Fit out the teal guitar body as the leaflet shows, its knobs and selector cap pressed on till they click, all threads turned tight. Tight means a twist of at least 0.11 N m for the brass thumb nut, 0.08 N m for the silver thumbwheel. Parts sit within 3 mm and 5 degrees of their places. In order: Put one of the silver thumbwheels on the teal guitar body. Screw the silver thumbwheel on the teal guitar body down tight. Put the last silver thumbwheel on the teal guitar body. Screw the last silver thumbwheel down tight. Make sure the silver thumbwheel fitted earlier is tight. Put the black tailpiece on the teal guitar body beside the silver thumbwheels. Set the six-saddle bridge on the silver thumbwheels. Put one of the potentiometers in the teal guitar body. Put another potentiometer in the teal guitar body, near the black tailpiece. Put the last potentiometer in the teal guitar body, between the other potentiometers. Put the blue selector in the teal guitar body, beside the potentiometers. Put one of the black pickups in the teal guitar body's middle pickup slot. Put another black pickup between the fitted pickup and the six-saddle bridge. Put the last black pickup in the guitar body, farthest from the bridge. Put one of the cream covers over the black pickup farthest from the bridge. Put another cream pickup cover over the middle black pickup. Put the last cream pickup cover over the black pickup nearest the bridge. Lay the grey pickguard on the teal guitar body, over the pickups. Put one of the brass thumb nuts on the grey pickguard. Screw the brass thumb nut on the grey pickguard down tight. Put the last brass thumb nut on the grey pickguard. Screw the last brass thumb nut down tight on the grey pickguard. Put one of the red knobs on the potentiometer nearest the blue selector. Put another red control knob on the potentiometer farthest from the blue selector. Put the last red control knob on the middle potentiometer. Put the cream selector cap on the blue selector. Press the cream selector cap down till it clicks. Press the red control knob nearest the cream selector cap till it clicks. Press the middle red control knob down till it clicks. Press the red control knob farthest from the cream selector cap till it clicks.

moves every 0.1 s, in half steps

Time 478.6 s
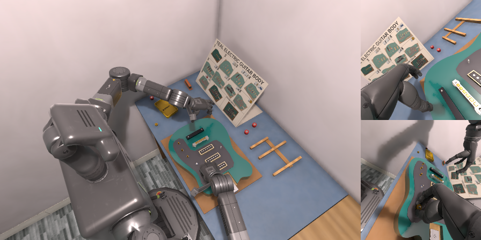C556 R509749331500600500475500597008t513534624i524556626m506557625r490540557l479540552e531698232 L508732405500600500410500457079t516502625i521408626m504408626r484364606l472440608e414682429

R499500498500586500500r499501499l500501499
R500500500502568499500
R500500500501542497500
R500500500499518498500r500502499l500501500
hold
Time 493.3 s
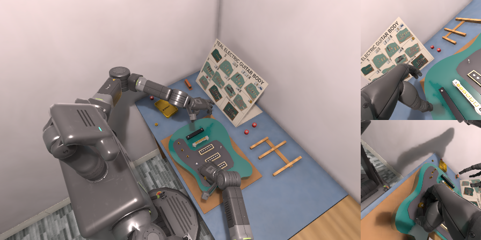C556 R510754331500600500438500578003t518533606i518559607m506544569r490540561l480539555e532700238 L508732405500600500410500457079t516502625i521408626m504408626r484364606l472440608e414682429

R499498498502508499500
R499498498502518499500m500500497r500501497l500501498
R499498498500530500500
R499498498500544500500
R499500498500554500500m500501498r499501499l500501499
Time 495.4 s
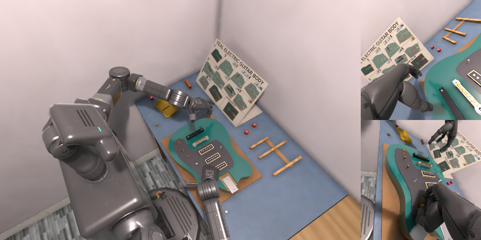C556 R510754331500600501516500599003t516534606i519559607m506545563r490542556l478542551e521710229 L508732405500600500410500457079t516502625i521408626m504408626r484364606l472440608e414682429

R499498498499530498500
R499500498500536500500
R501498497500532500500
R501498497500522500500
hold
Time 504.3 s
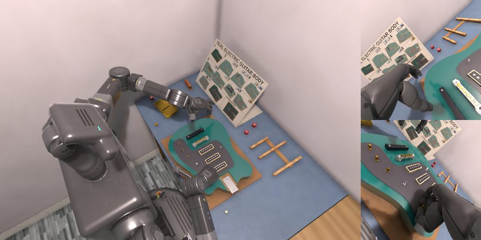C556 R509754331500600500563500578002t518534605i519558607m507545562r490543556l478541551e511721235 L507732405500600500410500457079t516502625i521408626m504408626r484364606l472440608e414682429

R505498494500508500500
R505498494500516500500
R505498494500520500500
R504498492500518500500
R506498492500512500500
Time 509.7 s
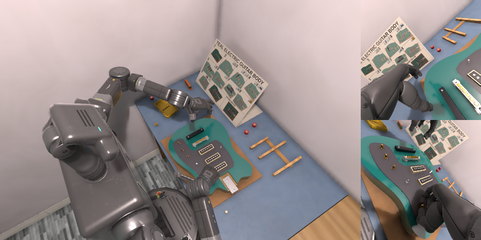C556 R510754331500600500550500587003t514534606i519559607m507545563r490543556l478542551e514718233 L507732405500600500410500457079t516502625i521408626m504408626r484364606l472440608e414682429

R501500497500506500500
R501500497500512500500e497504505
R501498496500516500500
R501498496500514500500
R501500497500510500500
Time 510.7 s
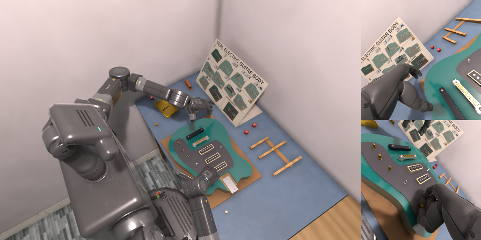C556 R510754331500600500559500581002t513534606i519559607m507545563r490543556l478542551e513720234 L507732405500600500410500457079t516502625i521408626m504408626r484364606l472440608e414682429

R501498496500514500500t511521486
R501500496501516502500
R501500496500514500500
R501500496500510500500
hold
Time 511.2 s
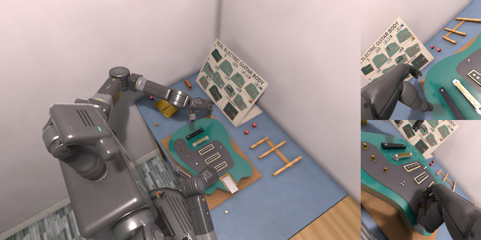C556 R510754331500600500566500575003t513534606i519559607m507545563r490543556l478542551e510722236 L507732405500600500410500457079t516502625i521408626m504408626r484364606l472440608e414682429

hold
R501498496500508500500
R501498496500514500500
R499500496500516500500
R499500496500516500500t511521486
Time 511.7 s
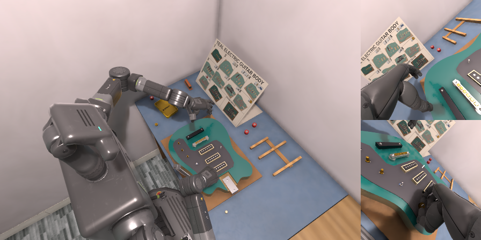C556 R510754331500600500571499570003t514534606i519559607m507545563r490543556l478542551e509723237 L508732405500600500410500457079t516502625i521408626m504408626r484364606l472440608e414682429

hold
hold
R501500496500508500500
R501500496500514500500
R502500493498516501500t503518488
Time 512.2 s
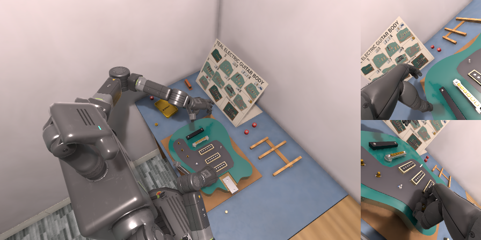C556 R509754331501600501577499564000t527542602i519557607m507545563r490543556l478542551e507725239 L507732405500600500410500457079t516502625i521408626m504408626r484364606l472440608e414682429

R501498489498516501500t494513492i504480487
Rt494505500i504481487
Rt495504502i504481487
Rt497504502i505479485
Rt498504501
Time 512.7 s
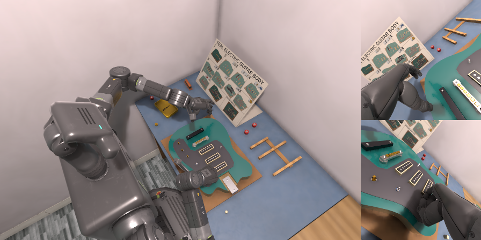C556 R510753332500600500581499559000t523554596i519553609m507545563r490543556l478542551e505726241 L508732405500600500410500457079t516502625i521408626m504408626r484364606l472440608e414682429

Rt498505500i505478482
R496502489i505478482
R496502493
R495500497i505477481
R495498497t498505500
R495492497t499505500
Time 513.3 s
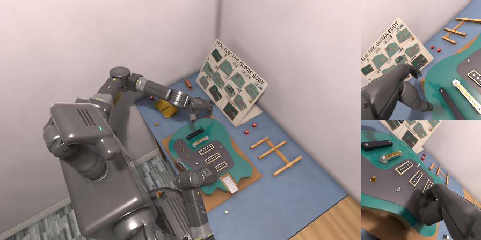C556 R510753332500600500581500558000t522555596i519551609m507545563r490543556l478542551e505727243 L508732405500600500410500457079t516502625i521408626m504408626r484364606l472440608e414682429

R495484497i505478480
R493474498t499505500
R494464495t499505500i506477478e511494509
R495464497e513492507
R497498497500500500500t500505499i506475474e501500502
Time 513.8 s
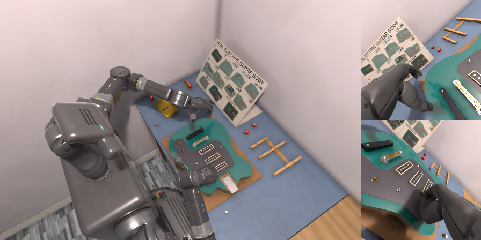C556 R510752332499600498581502558000t521558596i519552613m507545563r490543556l478542551e506726244 L508732405500600500410499457079t516502625i521408626m504408626r484364606l472440608e414682429

R499498496i507475473
Rt501505500i506477477
hold
hold
Rr499501499
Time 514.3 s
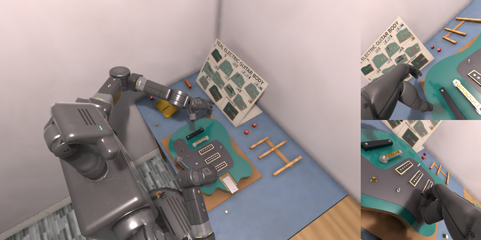C556 R510753332499600497582502558000t521558595i519551610m507545563r490543556l478542551e506727244 L508732405500600500410500457079t516502625i521408626m504408626r484364606l472440608e414682429

Rt500501503i505480482m500501498r499501498l500501498
Rt499497505i504485486m500501497
Rt498493508i503489490r500501498
Rt498490509i502493493m500501498r500501498l500501498
Rt498489510i502495495m500500501r500500501l500499500
Rt498490509m500498504r500499503l501498503
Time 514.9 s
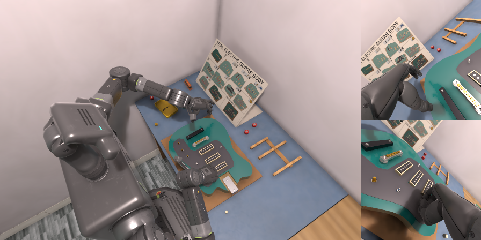C556 R510753332499600497582502558000t520555597i519552611m507547560r490544554l477543548e506727244 L508732405500600500410500457079t516502625i521408626m504408626r484364606l472440608e414682429

R496494495m500498506r500498505l501498504
Ri500493494m500498506l501498504
Rt497493508r500499503l501499503
hold
Rm500500501
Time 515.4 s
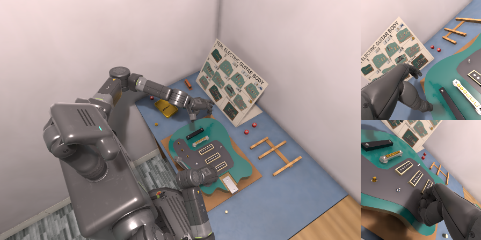C556 R510752332499600498582502558000t520554598i519553611m507544567r490542559l478540553e506727244 L508732405500600500410500457079t516502625i521408626m504408626r484364606l472440608e414682429

Rm500500501r500500501
Rl500500501
hold
hold
hold
Rl501500500
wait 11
R497490497t498491508i501494494m500500501r500499501
R497486499t498484509i500502496m500500503r500500502l500500502
R497476499t498478509i499510496m500500506r500500502l500500503
R498468501t499477507i499512495r500500502
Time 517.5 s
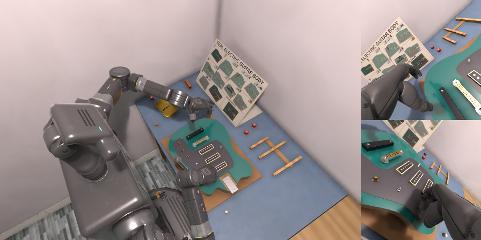C556 R509752332498600497581503558000t519544603i519558613m507544571r490541562l479540556e506727245 L508732405500600500410500457079t516502625i521408626m504408626r484364606l472440608e414682429

R503458503t499481505i499509494r500500502
R499466498t500491501i499505499r500500502l500500502
R499472498t499497500i499501500r500500502
R500476500t500500499
R499484498t500501499r500499501l501499501
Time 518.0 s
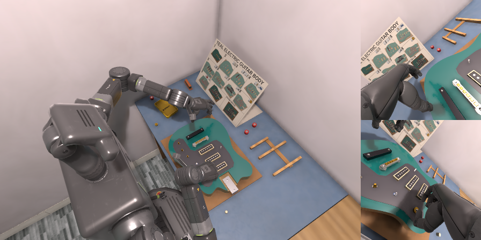C556 R509743332499600498581502558013t517527607i517566607m507544574r490541565l478540559e508726248 L508732405500600500410500457079t516502625i521408626m504408626r484364606l472440608e414682429

R499494498r500499501
hold
hold
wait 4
Le499512496
Le496536487
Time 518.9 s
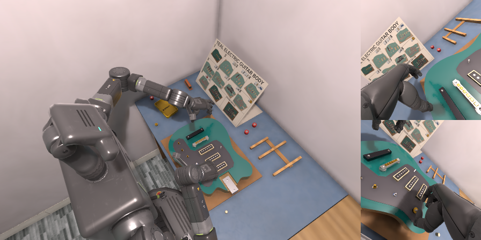C556 R509743332499600498581502558012t517528606i517566607m507544574r490540566l479539560e508726249 L508732405500600500410500457079t516502625i521408626m504408626r484364606l472440608e414683429

R502498499 Le494550481
Le494558475
Le497562470
Le500562466
Le501564462
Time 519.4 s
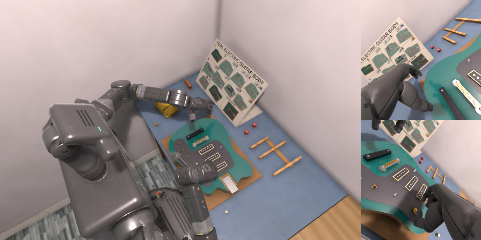C556 R509743333499600498581502558012t517528606i517566607m507544574r490540566l479539560e508726249 L508732405500600500410500457079t516502625i521408626m504408626r484364606l472440608e413698422

Le505564456
R499498498 Le508564451
Le510562446
Le515560443
Le520558437
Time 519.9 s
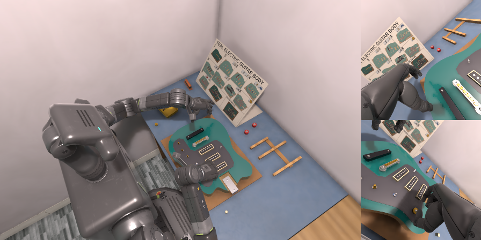C556 R509743332499600498581502558012t518528606i517566607m507544574r490540566l479539560e508726249 L507732405500600500410500457079t516502625i521408626m504408626r484364606l472440608e415715408

Le520552437
hold
Le506510486
hold
hold
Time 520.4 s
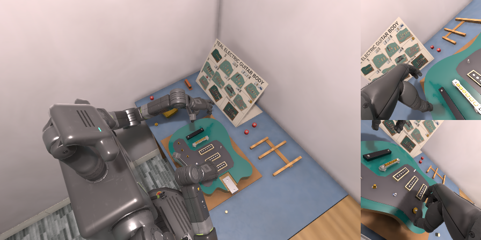C556 R509743332499600498581502558012t517528606i517566607m507544574r490540566l479539560e508726249 L507732405500600500410500457079t516502625i521408626m504408626r484364606l472440608e418722400

hold
Li500499500
Lt499502500i500497500m500499500r500504503
Lt499505499i501492500m501494500r501528513l502505498
Lt500508499i502489499m502490500r504577504l507518483
Lt500508498i503489498m502488499r506590466l508522466
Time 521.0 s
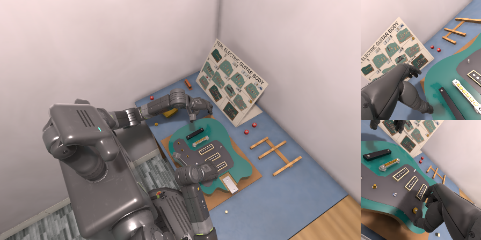C556 R509743332499600498581502558012t518528606i517566607m507544574r490540566l479539560e508726249 L508732405500600500410500457094t515509624i522399625m505401626r486417619l476453599e418722400

Lm502491500r505564448l505514458
Ll500503469
Li500499500l499499486
Lr500500495l500499496
Ll500500498
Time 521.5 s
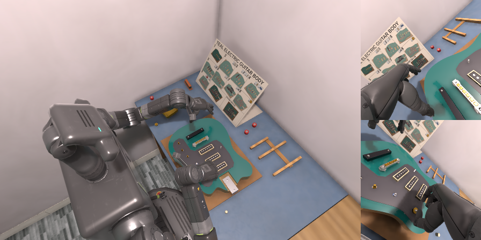C556 R509743332499600498581502558012t518528606i517566607m507544574r490540566l479539560e508726249 L508732405500600500410500457096t515512623i524394624m507394626r490460567l479461561e418722400

hold
R506496492 L497494499t500490502i500505502m500505500r500500499
R517494482 L492484501t500484501i500511501m500511499l500500499
R534490468 L478478503500502500500t500484501i500511501m500511500
R550484453502500499500 L458480505500504500500t500488500i500511500m500511500
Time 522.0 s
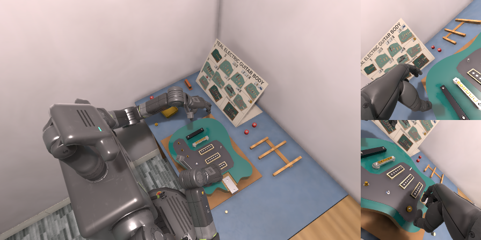C556 R515741328499600498581502558012t518528606i517566607m507544574r490540566l479539560e509724245 L504729405500600500409500458077t515496624i524405626m507404625r490460566l479461560e416721401

R564480438e529460419 L435490508500506500500t500489500i500510500m500512500
R578476423 L416496512500506500500t500486500i500511500m500512500
R585472418 L400502517500508500500t500486500i500511500m500512500
R585472418502500499500 L392506517500510500500t500489500i500511500m500512500
R581474424 L385512520500510500500t500491500i500512500m500512500
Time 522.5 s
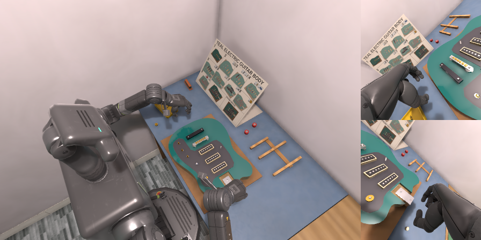C556 R536735307500600499581501558012t517528606i517566607m507544574r490540566l479539560e515710220 L479729409500600500407500464042t515479624i524422626m507423625r490460566l479461560e391718403

R567480435 L387518519500508500500t500499500i500512500m500511500e364468468
R552484452502500499500 L388526519501508502500t500498500i500506500m500505500e372470448
R536490468 L390534518499510503500e381472431
R523494480 L399544518499508503500t501489498i499505499m500504499r500500498l500500499
L413554517501506502500t500498500i500502500m500502500r500499500l501500500
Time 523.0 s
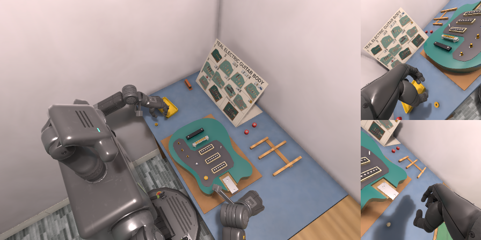C556 R546732297500600500581500558012t518528606i517566607m507544574r490540566l479539560e515697206 L453737414500600500404500472029t515475624i524431626m507430625r490460566l479461559e358710388

L435558514501504502500t500493499i500506499m500505499r500500499l500500499
L463558508t499504501i501499500m500499500r500500501l500500501
L483552505500502500500
L494540502
L500524500
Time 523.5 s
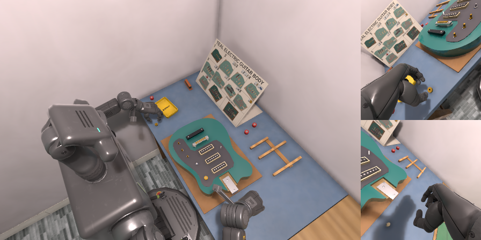C556 R546732297500600500581500558012t518528606i517566607m507544574r490540566l479539560e515697206 L443751416500600500403500474027t515474624i524432625m507432625r490460566l478461560e350709377

hold
hold
L503500501
L503500501
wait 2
R505500503 L503500503
hold
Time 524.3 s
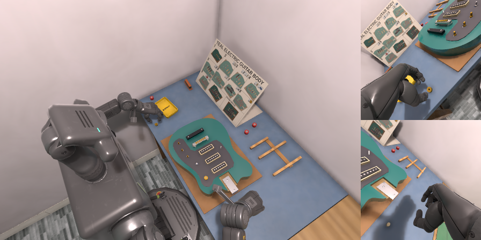C556 R546732297500600500581500558012t518528606i517566607m507544574r490540566l479539560e515697206 L443752416500600500403500474028t515475624i524432625m507431625r490460566l478461560e350709377

hold
hold
L503512501
L503524501
L503532501
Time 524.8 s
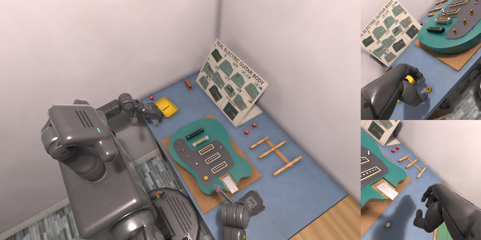C556 R547732297500600500581500558012t518528606i517566607m507544574r490540566l479539560e515698206 L443755416500600500403500474028t515475624i524432625m507431625r490460566l478461560e351710376

L503532501
L502530499
L502524499
L502518499
L503512501
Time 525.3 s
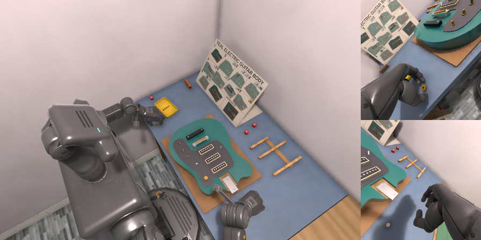C556 R547732297500600500581500558012t518528606i517566607m507544574r490540566l479539560e515698206 L443762416500600500403500474028t515475624i524432625m507431625r490460566l478461560e352712375

hold
hold
Lt500496500i500503500m500502500
Lt500494500i500505500m500504500
Lm500504500
Lt500494500i500505500m500505500
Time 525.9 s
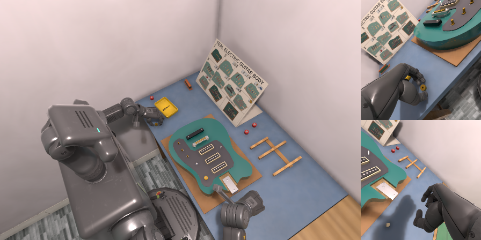C556 R547732297500600500581500558012t518528606i517566607m507544574r490540566l479539560e515698206 L443763416500600500403500474023t515473625i524435625m507434625r490460566l478461560e352712375

Lt501494499i500505500m500505500
Lt500494499i500505500m500505500
Lt500494499i500505500m500505500
Li499505500m500505500
Lt500501500i499500500m500502500
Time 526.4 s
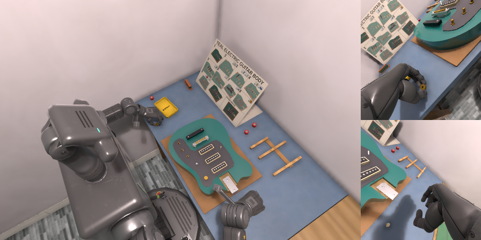C556 R547732297500600500581500558012t518528606i517566607m507544574r490540566l479539560e515698206 L443763416500600500403500474012t515468625i524442626m507441626r490460566l478461560e352712375

Lt501495499i499503499m500501499l501500499
Lt501490497i499504498m499503498r500500497l501500497
Lt502485495i499507497m499505497
L501498502t502486496i499506498r500500497
L503484501i499507498m500506498r500500497l501500497
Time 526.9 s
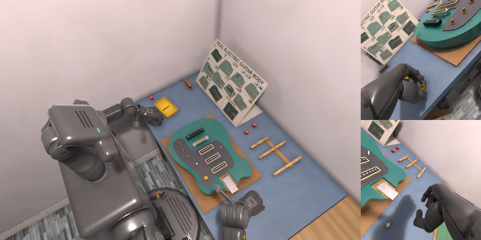C556 R547732297500600500581500558012t518528606i517566607m507544574r490540566l479539560e515698206 L443763416500600500403500474009t514466624i524442625m506442625r490460563l479461557e352712375

L506468500r500500497
L515452493500498500500
L529442486498494501500r500500497l500500498
L553442475500490500500
L574448462500488500500e562544522
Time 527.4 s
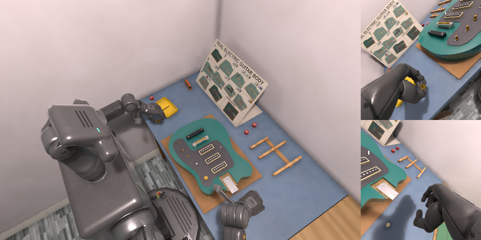C556 R546732297500600500581500558012t518528606i517566607m507544574r490540566l479539560e515698206 L447752414500600500404500471009t515466624i524442626m506442625r491460560l479461554e355713378

L592458454500484500500r500499498l500499498e589560522
L603466448500482500500e609564518
L606474445500482500500e624560509
L608480445500482500500r499499499l500499499e633556496
L606484445500482500500
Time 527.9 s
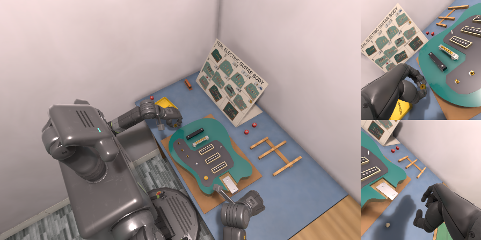C556 R547732297500600500581500558012t518528606i517566607m507544574r490540566l479539560e515698206 L476742399500600500411500455009t515466624i524442626m506442625r490459557l479459552e385729381

L608486445499482498500
L608490445499482498500r500498499l500499499
L608494443500482500500
L610496442500482500500e616494495
L606496443501484497500e605474532
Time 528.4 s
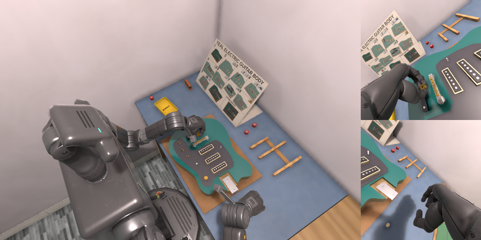C556 R547732297500600500581500558012t518528606i517566607m507544574r490540566l479539560e515698206 L502740385500600500418500442009t515466624i524442626m506442625r490457556l478458551e419734375

L597500450501484497500e598464538
L589504455499484498500e592468513
L574504462499486498500e574478483
L559506469499490498500
L540508479499494498500
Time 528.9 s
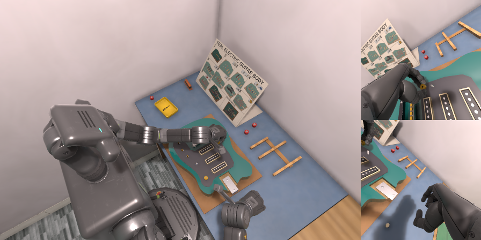C556 R547732297500600500581500558012t518528606i517566607m507544574r490540566l479539560e516698206 L526741372501600501428502431009t515466624i524442626m506442625r490457556l478458551e441727376

L520512490500496500500
L508506498
hold
hold
L496500501i498508497
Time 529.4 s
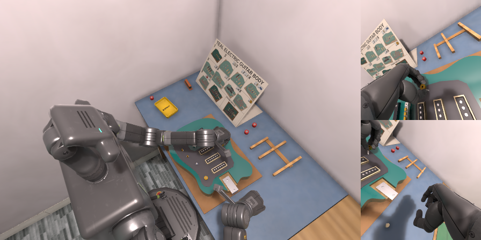C556 R547732298500600500581500558012t518528606i517566607m507544574r490540566l479539560e516698206 L531743370501600501429502429009t515466624i524442626m506442625r490457556l478458551e444726374

hold
L494500500
L492500501499500498500
L494504500
L496506501
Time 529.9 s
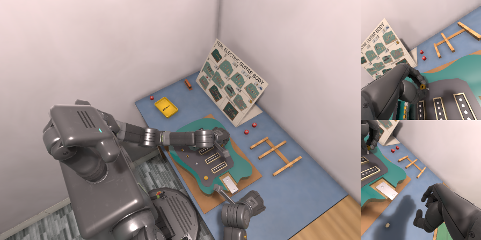C556 R547732297500600500581500558012t518528606i517566607m507544574r490540566l479539560e516698206 L530743370501600501429502429008t515466624i524443625m506442625r490457556l478458551e442727374

L498508501
L498508501
L498506501
L498506501
L498504501
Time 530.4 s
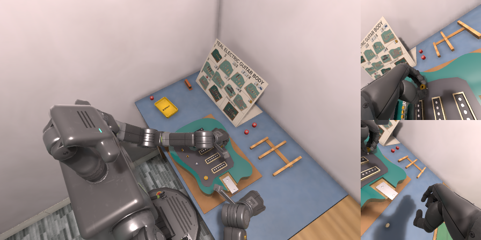C556 R547732297500600500581500558012t518528606i517566607m507544574r490540566l479539560e516698206 L530746370502600501429502429008t514466624i524443625m506442625r490457556l478458551e441728374

L498504501
hold
hold
hold
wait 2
L496498501
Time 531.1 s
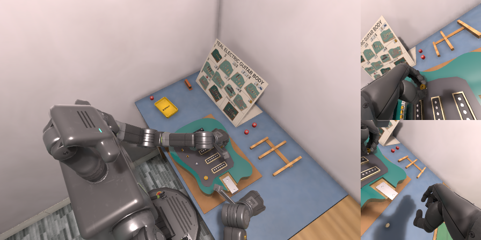C556 R547732297500600500581500558012t518528606i517566607m507544574r490540566l479539560e516698206 L530746370502600501429502429008t515466624i524443625m506442625r490457556l478458551e441728374

L494498502
hold
hold
L496504501t502487496i497510497m500506497
L494508502t502485495i497510496m500507497
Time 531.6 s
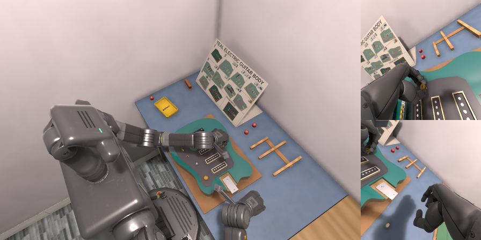C556 R547732297500600500581500558012t518528606i517566607m507544574r490540566l479539560e516698206 L530747370502600501429502429008t515466624i524442626m506442625r490457556l478458551e441728374

L494510500i497511496
L496508499
L496506501
L494504502501502502500
L494502502501512502500
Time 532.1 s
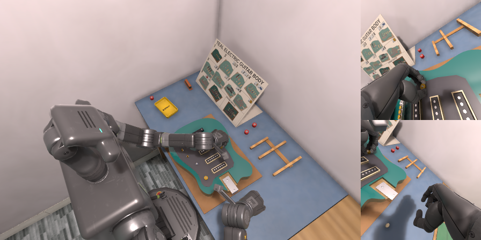C556 R547732297500600500581500558012t518528606i517566607m507544574r490540566l479539560e516698206 L530749370501600501428502430008t515465624i524441626m507442625r490457556l478458551e440728374

L494500502500524500500e486496530
L494500502500546500500e476488558
L495500504500568500500
L495502506498590501500
L495502506499604503500
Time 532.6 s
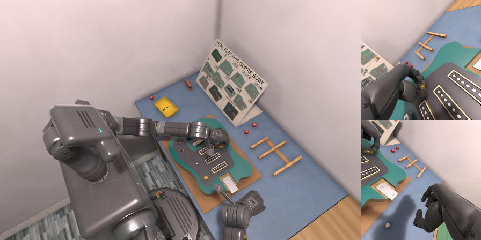C556 R547732297500600500581500558012t518528606i517566607m507544574r490540566l479539560e516698206 L530749370502600500404502472008t516465624i524441626m507442625r490457556l478458551e434725388

L495502506500610500500
L496502508500612500500
L498500507498610501500t500486495
L498502507498608501500
L500502506498608501500
